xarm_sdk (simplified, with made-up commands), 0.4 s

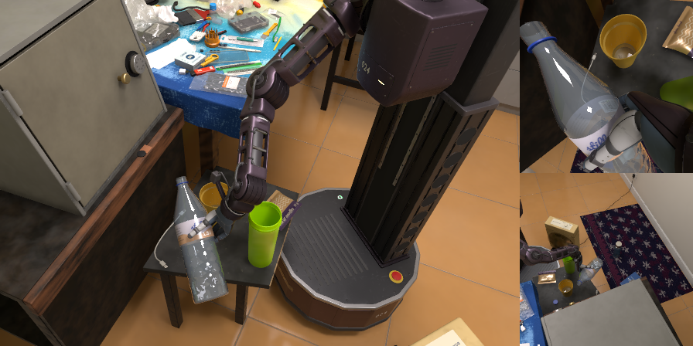R 561 29 167, 89 14 -43, -34 -41 -85, 77, tips 11 -6 104, 17 83 105, 4 83 105, -10 84 102, -23 80 90. Camera 698 609 1041, -31 -60 -73, -92 39 6
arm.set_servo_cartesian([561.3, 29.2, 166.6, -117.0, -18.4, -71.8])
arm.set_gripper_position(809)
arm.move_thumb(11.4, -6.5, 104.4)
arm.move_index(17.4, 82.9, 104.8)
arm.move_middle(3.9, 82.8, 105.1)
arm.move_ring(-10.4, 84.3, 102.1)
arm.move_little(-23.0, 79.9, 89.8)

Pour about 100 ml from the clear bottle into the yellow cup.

arm.set_servo_cartesian([561.4, 25.5, 175.1, -120.3, -26.4, -56.7])
arm.set_gripper_position(653)
arm.move_thumb(12.4, 9.4, 107.3)
arm.move_index(17.2, 72.7, 106.3)
arm.move_middle(3.7, 70.7, 104.5)
arm.move_ring(-10.3, 82.6, 102.4)
arm.move_little(-22.9, 80.1, 90.1)
